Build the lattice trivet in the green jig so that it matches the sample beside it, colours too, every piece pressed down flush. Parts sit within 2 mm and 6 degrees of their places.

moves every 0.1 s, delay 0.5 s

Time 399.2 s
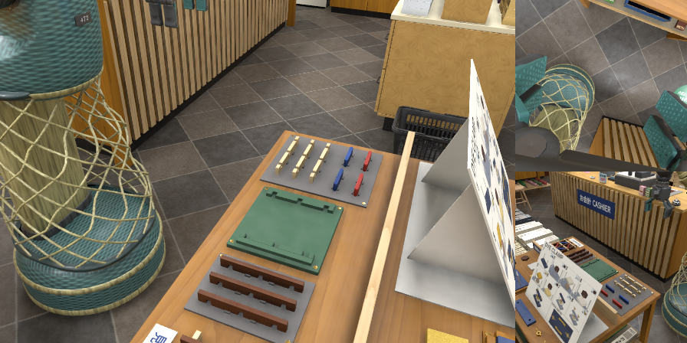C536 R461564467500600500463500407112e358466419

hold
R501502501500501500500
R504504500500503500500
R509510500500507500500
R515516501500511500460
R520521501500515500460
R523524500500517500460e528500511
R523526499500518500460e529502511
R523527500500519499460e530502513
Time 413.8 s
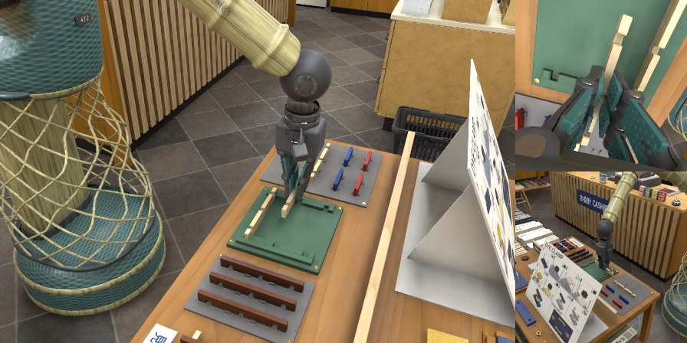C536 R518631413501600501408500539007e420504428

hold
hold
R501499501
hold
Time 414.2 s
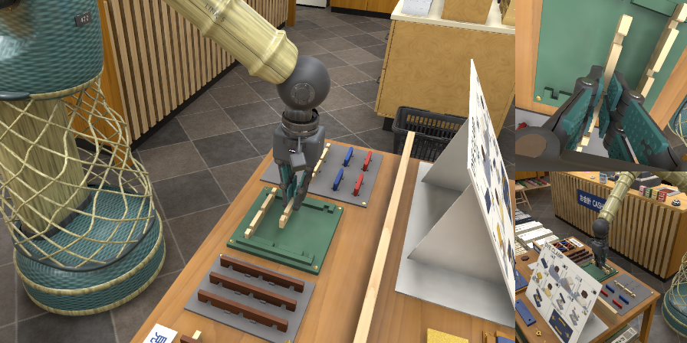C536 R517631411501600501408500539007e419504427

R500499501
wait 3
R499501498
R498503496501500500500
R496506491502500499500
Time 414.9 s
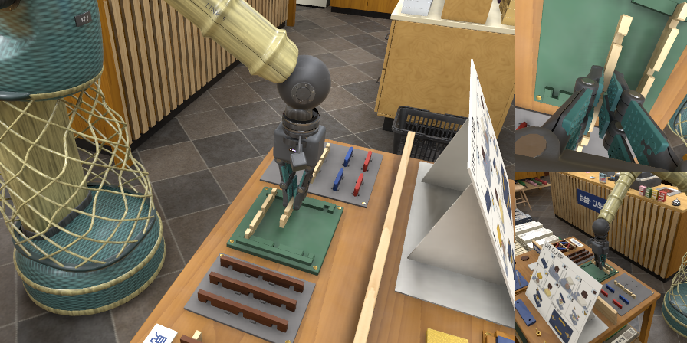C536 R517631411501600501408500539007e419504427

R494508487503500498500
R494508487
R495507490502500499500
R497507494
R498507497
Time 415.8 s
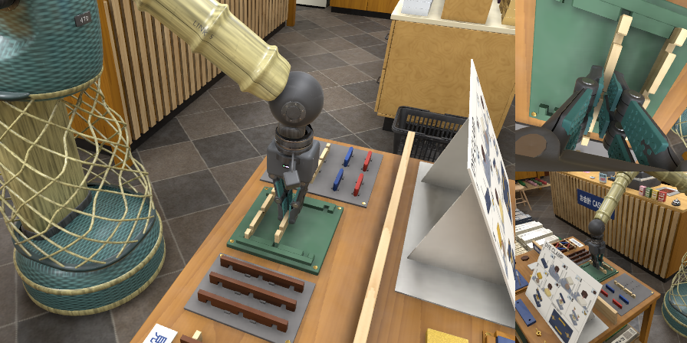C536 R515635404503600505408500540007e416509421

hold
hold
R500500501500500500510
hold
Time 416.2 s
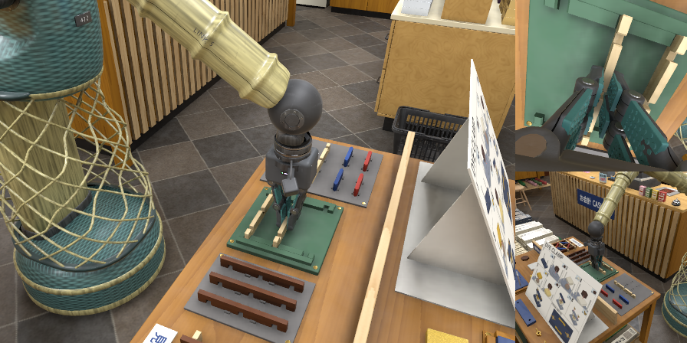C536 R514638404502600503408500539007e418509423

hold
hold
hold
hold
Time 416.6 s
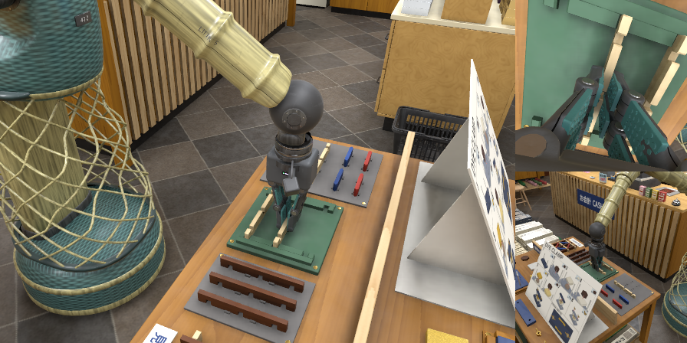C536 R514638404501600501408500539007e419509424

R500495500
R500490500
R501483502e495492500
R502479506500500500510e495489502
R506482515e501489507
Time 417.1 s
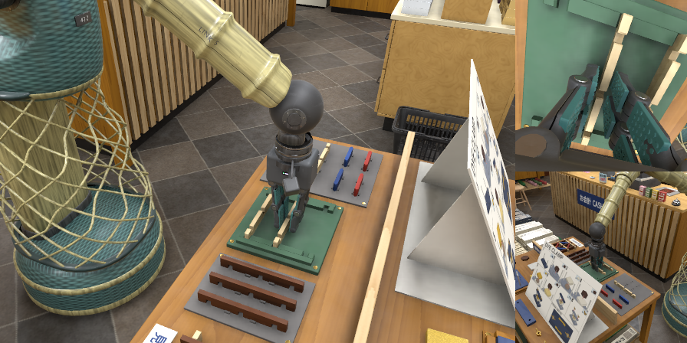C536 R514638404501600501408500539017e419509424

R510490525e508492513
R515497536e514496518
R519501543e518498522
R520502548e521499525
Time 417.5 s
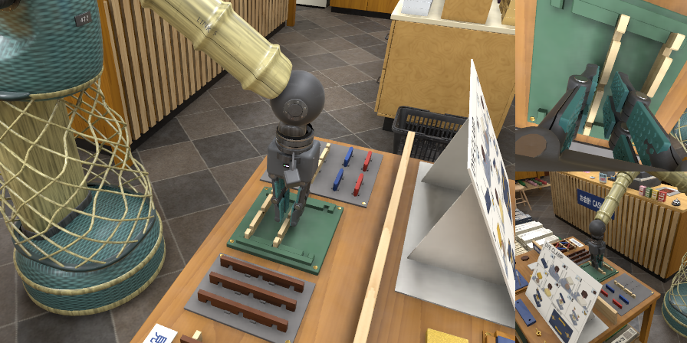C536 R515632405501600501408500539017e417505424

R520502548e521500526
R521501549e520501527
R521501549500500500500e520502528
R520502547e519503527
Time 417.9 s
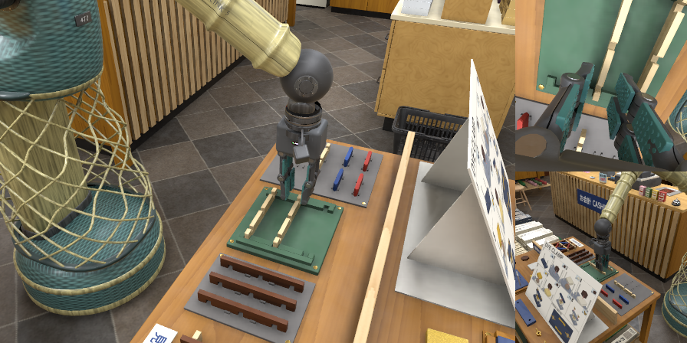C536 R521630419501600501408500539027e423503432

R519502545e518503526
R516501537e514503521
R512501528e510503516
R506501516e505502509
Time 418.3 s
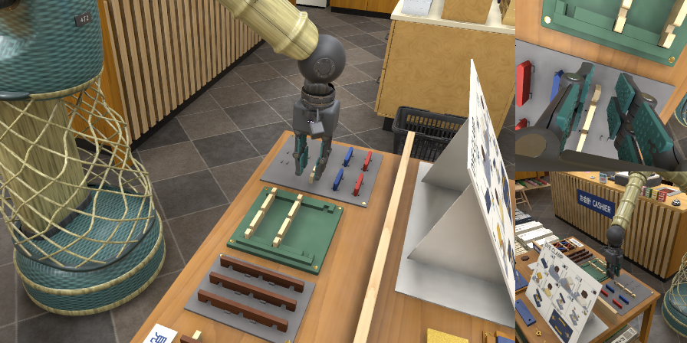C536 R531631443500600500408500539027e431503444

R502500506e502501503
R501499501
hold
hold
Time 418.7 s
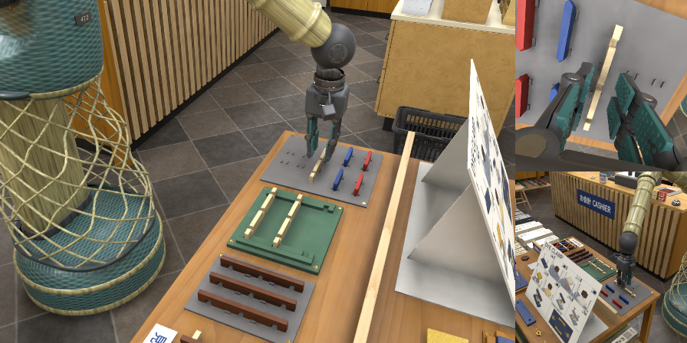C536 R537631457500600500408500539027e438504454

hold
hold
hold
R499499500
hold
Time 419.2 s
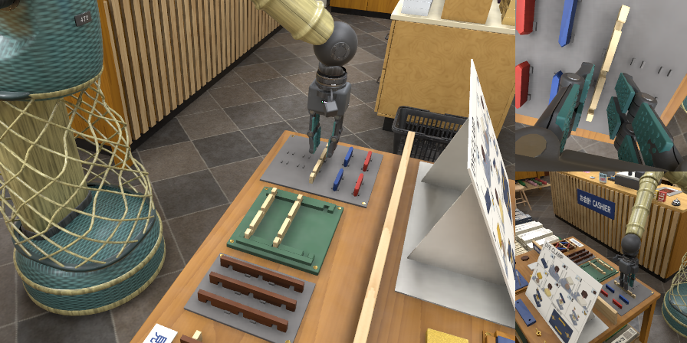C536 R538631458500600501408500539027e439505455

hold
R500500500
hold
R500502499
R499506497
R498512495
R498518494
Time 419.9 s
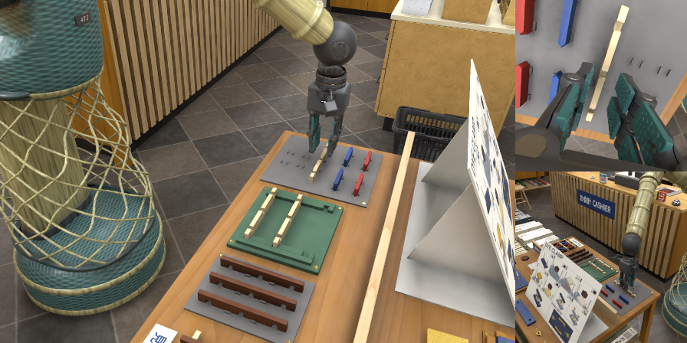C536 R537631458500600501408500539027e438505455

R498517495
R499511498
R500504500
hold
hold
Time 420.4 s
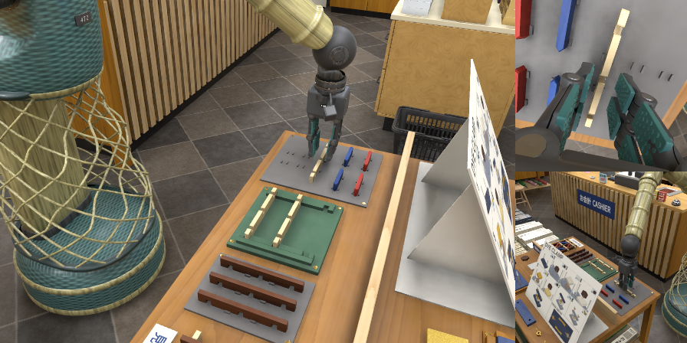C536 R537635457500600501408500539027e439507454

R499500500500500500472
hold
hold
hold
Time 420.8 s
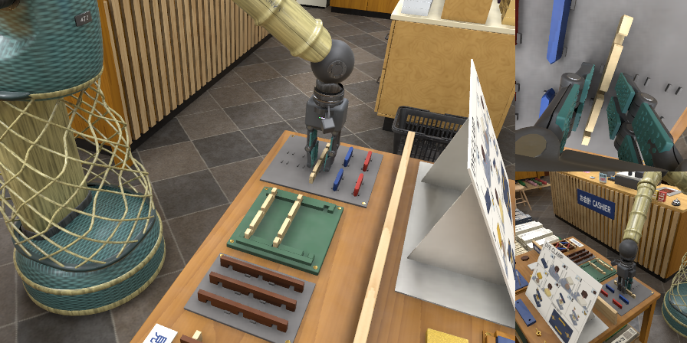C536 R537639456500600501408500539027e440509453

hold
hold
hold
hold
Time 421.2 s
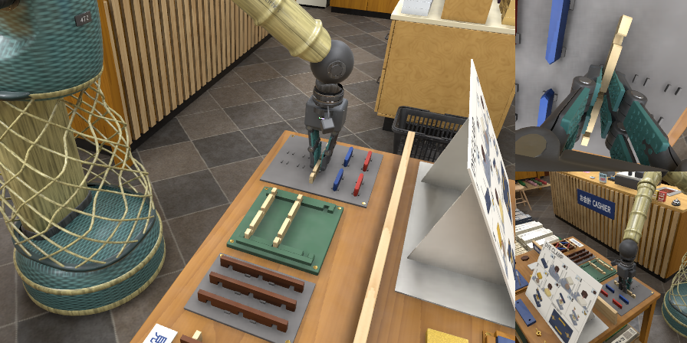C536 R536639455500600501408500539007e440509453

R500496501
R500491500
R500483500e495491498
R499478498e493489496
R498480490e492491494
R497485480e491495489
R496492468e491501483
R495498457e491506478
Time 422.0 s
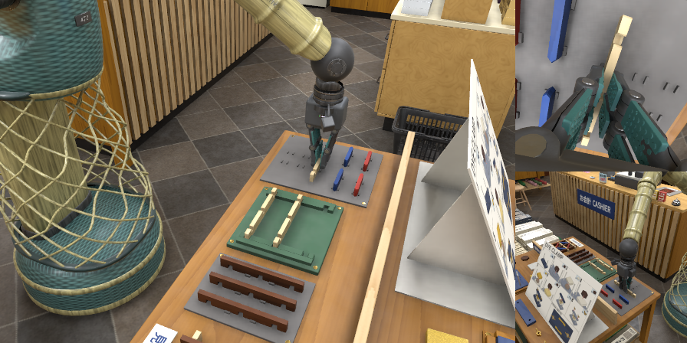C536 R537637455500600501408500539007e439507453

R494503451e490510475
R493503449e489511475
R493502449e489512476
R493501449e490513477
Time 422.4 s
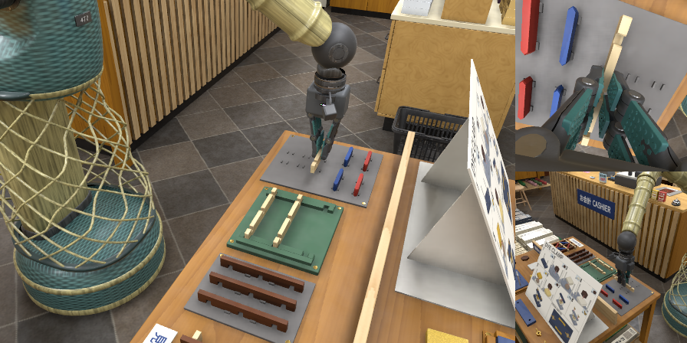C536 R535629447500600500408500539007e435504448

R493501453e491512480
R495501459e493512483
R497501470
R497501481
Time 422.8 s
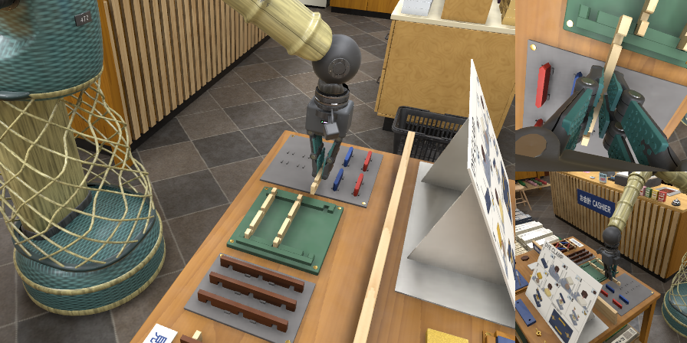C536 R533630428500600501408500539007e431509437

R499500492
hold
hold
R500499501
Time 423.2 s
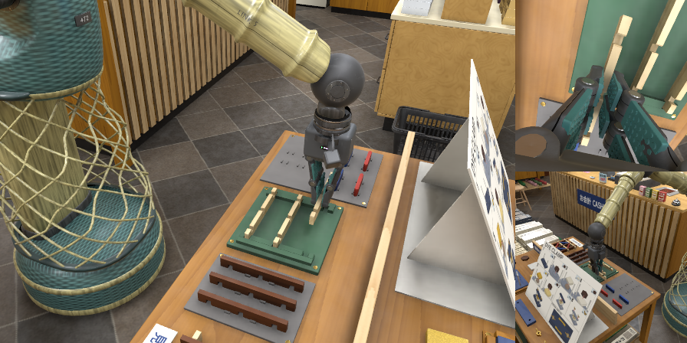C536 R531631408500600501408500539007e427515430

hold
hold
hold
hold
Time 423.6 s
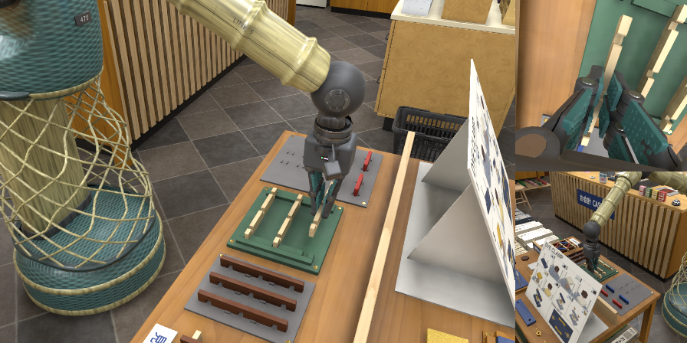C536 R530631405500600501408500539007e427515429

R500499501
hold
hold
R500500501
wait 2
R499501498
R498503496501500499500
R496506491502500499500
R494508487503500499500
R494508487503500499500
